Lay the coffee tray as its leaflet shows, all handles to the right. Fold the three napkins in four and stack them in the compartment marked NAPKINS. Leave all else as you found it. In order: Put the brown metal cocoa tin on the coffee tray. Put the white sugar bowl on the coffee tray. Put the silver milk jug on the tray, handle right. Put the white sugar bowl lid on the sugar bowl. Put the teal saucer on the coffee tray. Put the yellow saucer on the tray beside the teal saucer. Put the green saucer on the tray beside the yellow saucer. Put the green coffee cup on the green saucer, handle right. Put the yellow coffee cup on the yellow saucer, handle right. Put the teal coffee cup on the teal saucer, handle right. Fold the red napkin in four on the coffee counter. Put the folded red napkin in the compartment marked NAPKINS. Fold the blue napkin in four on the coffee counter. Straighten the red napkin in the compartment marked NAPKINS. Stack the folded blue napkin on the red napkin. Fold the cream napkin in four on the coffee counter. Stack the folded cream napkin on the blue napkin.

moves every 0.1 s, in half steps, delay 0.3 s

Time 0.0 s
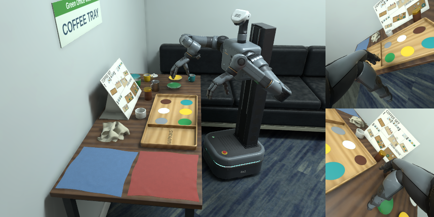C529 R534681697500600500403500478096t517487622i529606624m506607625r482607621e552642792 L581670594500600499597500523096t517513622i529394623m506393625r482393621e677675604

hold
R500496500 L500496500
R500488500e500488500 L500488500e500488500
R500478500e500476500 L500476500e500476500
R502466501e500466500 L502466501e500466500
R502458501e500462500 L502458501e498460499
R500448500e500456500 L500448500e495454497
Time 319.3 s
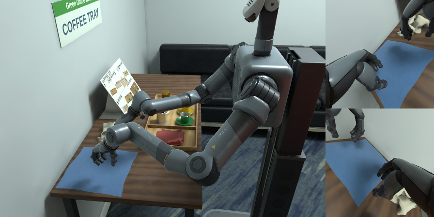C529 R449694524501600496400501491040t517519624i526575625m506575625r485575621e555655567 L437691475503600505586500450040t517481624i526425625m506425625r485424621e530642408

R436526507500526502500 L439532478500472500500
R452530504500520500500 L452534482498476502500
R472536503 L470540489498486502500
R488540502500504502500 L485542496
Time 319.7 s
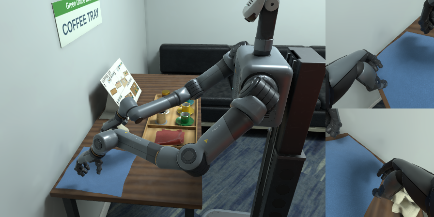C529 R432698524500600496401501512040t517519624i526575625m506575625r485575621e541644559 L421697468502600505596499473040t517481624i526425625m506425625r485424621e524641417

R496536503 L494536501
R500526502 L498526502
R500512502 L502514500
L502504500
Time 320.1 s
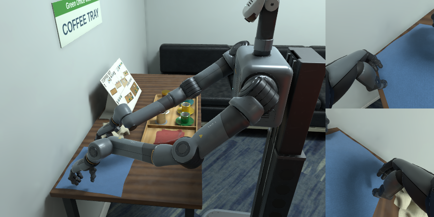C529 R426706524500600496402501519040t517519624i526575625m506575625r485575621e536637547 L415706465501600505598499481040t517481624i526425625m506425625r485424621e521641427

hold
hold
R500508502 L500506502
R498514502 L499514504500498500500
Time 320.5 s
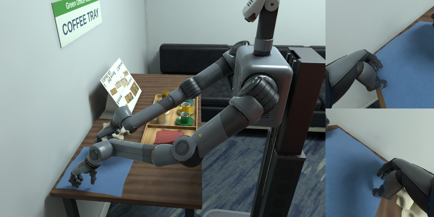C529 R426709525499600496402500519040t517519624i526575625m506575625r485575621e535637544 L415709465501600505598500481040t517481624i526425625m506425625r485424621e521641429

R496514503500498500500e492484479 L499516506
R496510503e492484479 L501512506
R499506504e495490485 L500506502
Re497496494
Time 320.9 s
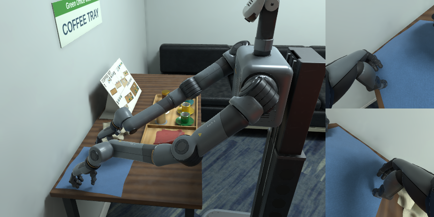C529 R426711525499600496402500519040t517519624i526575625m506575625r485575621e535635542 L415711466501600505598500482040t517481624i526425625m506425625r485424621e521641430

hold
hold
R500500500
R500502500 L500502502
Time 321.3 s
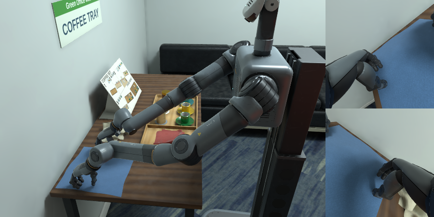C529 R426712525499600496402500518040t517519624i526575625m506575625r485575621e534633539 L415712466501600505598500482040t517481624i526425625m506425625r485424621e520641431

R500504498 L500506502
R500504498 L500506500
R500506500 L500506500
R500506500 L500506500
R500506500 L500506500
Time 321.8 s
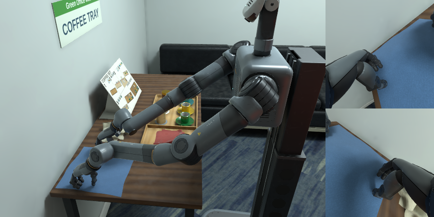C529 R426712525499600496402500518040t517519624i526575625m506575625r485575621e533632537 L415713467501600505598500482040t517481624i526425625m506425625r485424621e520641432

L500508500
R502506502 L500510500
hold
Lm500499501
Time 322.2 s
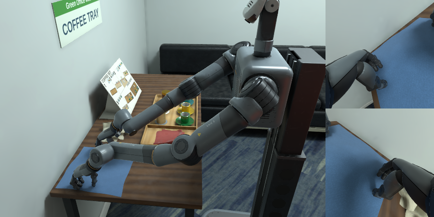C529 R425713525499600496402500518040t517519624i526575625m506575624r485575621e533633536 L415714467501600505598500482039t517481624i526425625m506425624r485424621e520643432

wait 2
Lm500498501
hold
Rt500503500i500498500m500498500r500497500 Lt500496500i500503500m500502501r500502500
R500508500t500505500i500495500m500495500r500495500 Lt500494500i499505500m500504501r500505500
Rt500505500r500495500 Li499505500m500505500
Rt500505500i500495500m500496500r500495500 Lt500495500i499506500m500505500r500504500
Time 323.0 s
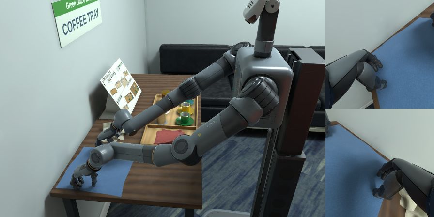C529 R426713525499600496402499518040t517519624i526575625m506575624r485575621e533633536 L415714467500600504598501482040t517482624i526425625m506426624r485424621e520643432

R500508502t500505500i500495500m500496500r500495500 Lt500495500i499506500m500505500r500504500
Rt500505500i500495500m500496500r500495500 Lt500495500i499506500m500505500r500504500
Rt500505500i500495500m500496500r500495500 Lt500494500i499506500m500505501r500504500
Rt500506500i500495500m500496500r500495500 Lt500494500i499506500m500505501r500504500
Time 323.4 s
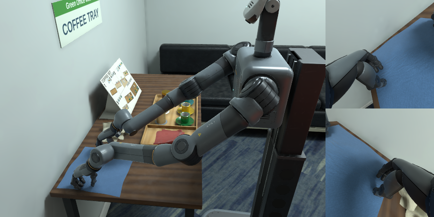C529 R426713525499600496402500518031t517522624i526569625m506570624r485569621e533633537 L415714467500600505598500481028t516477624i525432625m506431624r485430621e520643432

Rt500506500i500495500m500496501r500495500 L500512498t501494499i499506499m500505500r500504500
Rt500506499i500495500m500496500r500495500 Lt501494500i499506500m500505500r500504500
Rt500507499i500495500m500495500r500495500 Lt500494500i499506500m500505500r500504500
Rt500506500i500495500m500495500r500495500 L500510498m500504500r500504500
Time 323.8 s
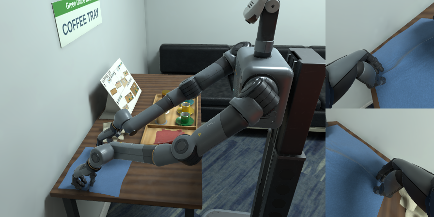C529 R426713525499600496402500518021t516526624i525563625m506565624r486563621e533633537 L415714467500600505598500481016t516471624i525439625m506438625r486435621e520643433

Ri500495500m500496500r500495500 Lt500493499i499506499m500505500r500504500
Rt500504500i499495500m500496500r500494500 Lt500492499i499506499m500505500r500504500
Rt500506500i499494500m500495500r501494500 Lm500505500r500504500
Rt500506499i499494499r501494500 Lt500496499m500501500r500505500
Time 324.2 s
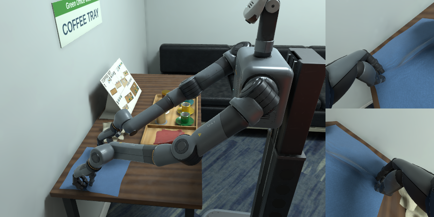C529 R426713525499600496402500518008t516533624i524557625m506559624r487557621e533633537 L415714467501600505598500481005t517467624i524446625m506443624r486440621e520643432

Rt501507499i499494498m500495500 Lt501491498i500505499m500502499r501509500
Rt501502499m500495500 Lt501487496i499507498m500503499r501508500
Ri500499500m500495500 Lt501485495i499508497m500504498
Rm500495500 Lm500503499
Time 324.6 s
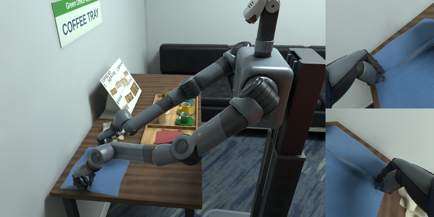C529 R426713525499600496402500518001t516535624i524552625m506555625r487549621e533633537 L415713467500600505598500481003t516466625i524448625m506446625r487445621e520643432

Rt501507498i500497499m500500499
Rt501512497i500494498m500500499
Rt502515496i499493497m500499498 L500510498
Rt502514496 L500512498
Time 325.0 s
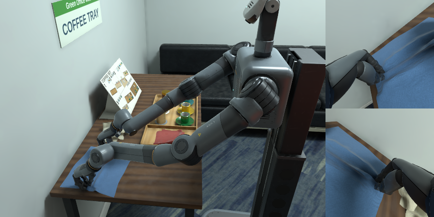C529 R426713525499600496402500518000t516534624i524552625m506549625r487548621e533633537 L415714467501600505598500482000t516462623i524448625m506449624r487452621e520643432

Rm500497499
hold
hold
hold
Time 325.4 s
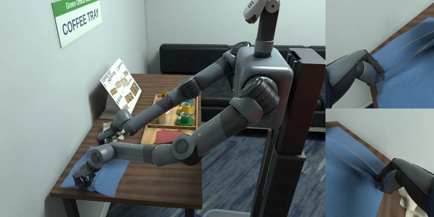C529 R426713525499600496402500518000t516536624i524552625m506552625r487548621e533633537 L415714467501600505598500482000t516462623i524448625m506449624r487452621e520643432

hold
L500510498
hold
hold
R501510504 L500512498
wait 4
R499508504
hold
hold
R500510502 L500510498
hold
hold
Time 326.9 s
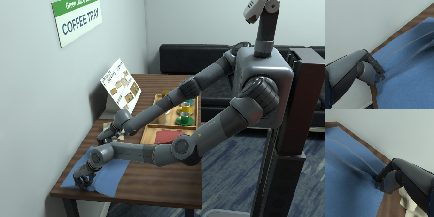C529 R426713525499600496402500518000t516537624i524552625m506552625r487548621e533633537 L415714467500600505598500481000t516462623i524448625m506449624r487452621e520643432

R505506495499500496500e504516526 L500500498
R502488500500500498500e510528547 L500486498
R499468506e511528555 L500470498
R499454508500502502500e509518551 L504458499
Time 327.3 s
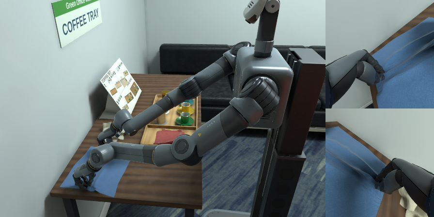C529 R426713525499600496402500518000t516537624i524552625m506552624r487548621e533633537 L415714467501600505598500481000t516462623i524448625m506449624r487452621e520643432

R503448504 L506450499
R504446501 L504446499
R502448500 L502446498
R502450500 L502450498
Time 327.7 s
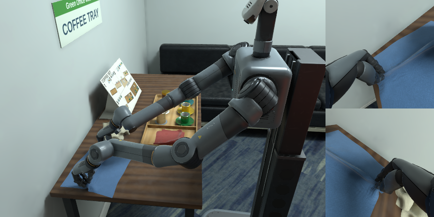C529 R426707525499600496402500518000t517538624i524551625m506551625r487548621e535638548 L415708467501600505598500482000t516462623i524448625m506449624r487452621e521643428

R502448502 L502448500
R502448502 L504446499
R504448499 L506446499
R506448499 L508448497
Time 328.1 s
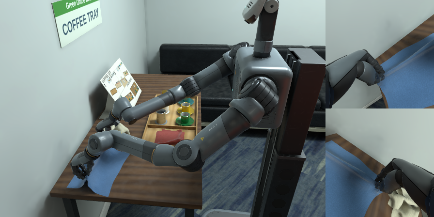C529 R426695525499600496402500519000t517538624i524551625m506551625r487548621e536639554 L416696466501600505598500482000t516462623i524448625m506449624r487452621e521641423

R512450498 L511448496
R518452499 L518452497
R524454498 L526456496498500500500
R532460497e509506527 L534460494
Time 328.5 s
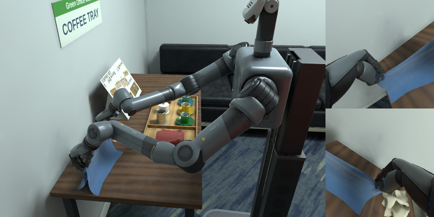C529 R427684525499600496402500519000t517538624i524551625m506551625r487548621e535638558 L417684466501600505598500482000t516462623i524448625m506449624r487452621e521639419

R540470495 L541468493
R544478495500498498500 L545476492500498498500e521502466
R546484494 L550486493e524504465
R548490494500498500500 L554494493500498498500
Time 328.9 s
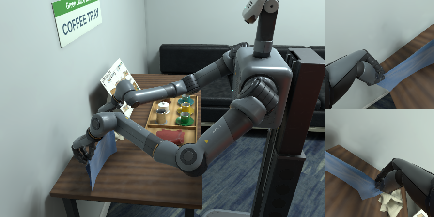C529 R432674524499600496402500519000t517538624i524551625m506551625r487548621e537639563 L422674465500600504598501482000t516462623i524448625m506449624r487452621e523639414

R550496493500498500500 L553498491
R550498493 L553500491500498500500
R550500493500498498500 L553500491
R550500493 L554502493
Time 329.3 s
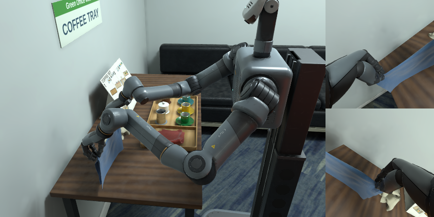C529 R442670523499600496402500518000t517538624i524551625m506551625r487548621e542644568 L433671464500600504599500483000t516462623i524448625m506449624r487452621e529640406

R550500493500498500500 L554502493500498498500
R550500495 L554502493
R550500495500498498500 L554500493
R550500493500498498500 L551500491500498500500
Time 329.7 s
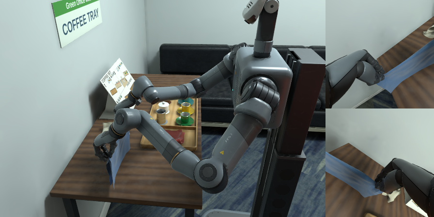C529 R454670521499600495401500516000t517538624i524551625m506551625r487548621e548649571 L445670462500600504599501484000t516462623i524448625m506449624r487452621e537643400

R546500494e523510514 L545500492
R538500496500498500500 L539502493
R530500497 L532500495500500498500
R522500498 L524500496500498498500
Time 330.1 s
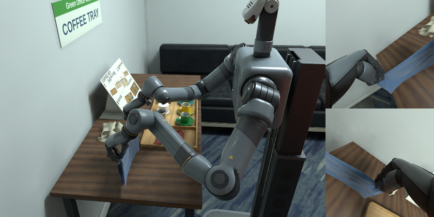C529 R465670520500600495401500515000t517538624i524551625m506551625r487548621e554653573 L456670461500600504599501486000t516462623i524448625m506449624r487452621e544644395

R512500498
L502500500
hold
hold
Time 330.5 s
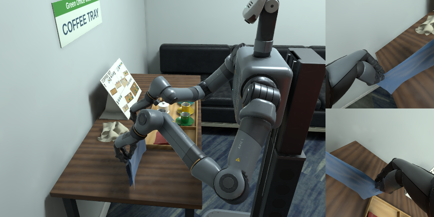C529 R472670519499600495401500514000t517538624i524551625m506551625r487548621e558655576 L464670460500600504599500487000t516462623i524448625m506449624r487452621e550645392

hold
hold
hold
hold
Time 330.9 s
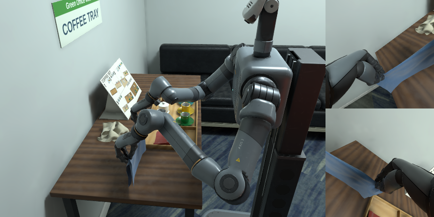C529 R472670519500600495401500514000t517538624i524551625m506551625r487548621e558655576 L464670460501600504599500487000t516462623i524448625m506449624r487452621e550645392

hold
hold
hold
hold
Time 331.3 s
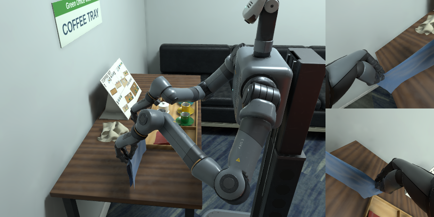C529 R472670519500600495401500514000t517538624i524551625m506551625r487548621e558655575 L464670460501600504599500487000t516462623i524448625m506449624r487452621e550645392

hold
hold
hold
hold
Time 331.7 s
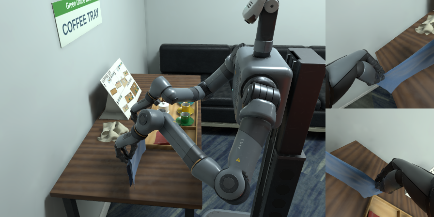C529 R472670519500600495401500514000t517538624i524551625m506551625r487548621e558655575 L464670460501600504599500487000t516462623i524448625m506449624r487452621e550645392

R502500502 L504506499
R506502501 L508512499
R512504500 L512518500
R518504499 L516524501
R520506501 L520528501500502500500
R522508500 L522530500
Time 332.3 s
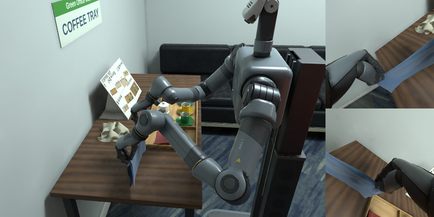C529 R473670519500600495401500514000t517538624i524551625m506551625r487548621e558655576 L465672460501600504599500487000t516462623i524448625m506449624r487452621e551645392

R524506498502498500500 L522528500
R522506498 L524524500
R520506499500500500500 L524516498
R520506499 L522512496e518496489
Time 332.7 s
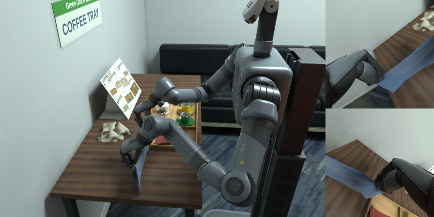C529 R477671518500600495401500514000t517538624i524551625m506551625r487548621e561657577 L469678460501600504599500486000t516462623i524448625m506449624r487452621e555647391

R520506499 L524508496e518494487
R520506499 L526504498
R522506500 L526504496
R522504500 L526504496
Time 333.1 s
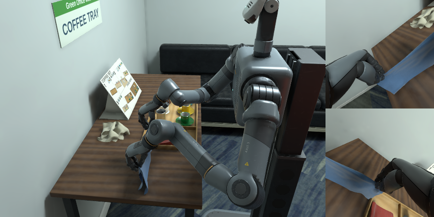C529 R482673518500600496401500514000t517538624i524551625m506551625r487548621e565658577 L474682460501600504599500486000t516462623i524449625m506449624r487452621e560647389

R520504499 L528504495
R518506499 L528502495
R518508499 L526502496
R516508499 L524504496
